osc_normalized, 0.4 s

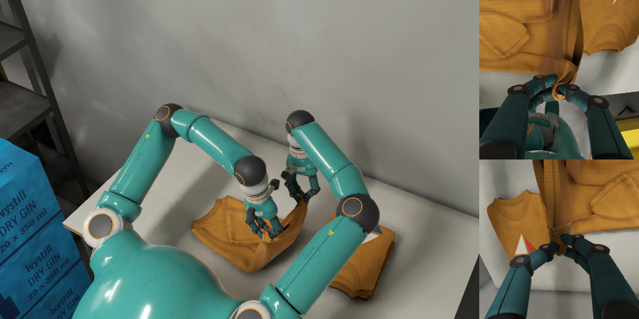R 517 -77 195, -9 -14 -99, -1 99 -14, 0, tips 0 -6 145, 12 9 147, -12 12 145. L 356 -72 197, 9 -13 -99, 0 -99 14, 1, tips 0 7 145, 12 -10 147, -12 -13 146. Camera -362 -589 1327, 55 46 -70, 60 -80 -5

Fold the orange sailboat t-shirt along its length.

[0.003, 0.262, -0.006, 0.090, -0.003, 0.002, 1.00, 0.000, 0.000, 0.000, 0.000, 0.000, 0.000, 0.000, 0.000, 0.000, 0.003, 0.260, -0.007, 0.088, 0.002, 0.001, 1.00, 0.000, 0.000, 0.000, 0.000, 0.000, 0.000, 0.000, 0.000, 0.000]
